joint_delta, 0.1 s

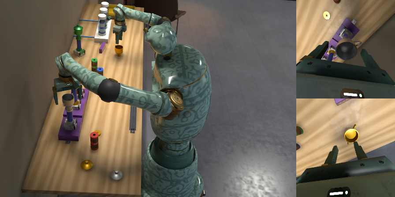R joints 118 96 -95 93 -134 123 -28, 380 -600 136, 0 0 -100, -31 -95 0, 50. L joints 134 22 -116 79 151 -100 15, 578 137 215, 0 1 -100, 90 43 1, 102. Torso joints 225. Base. Camera 289 1364 1259, -6 -77 -63, -100 0 9

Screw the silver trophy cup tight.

R500499500500500500500500 L500496497492507497776500 B500500500
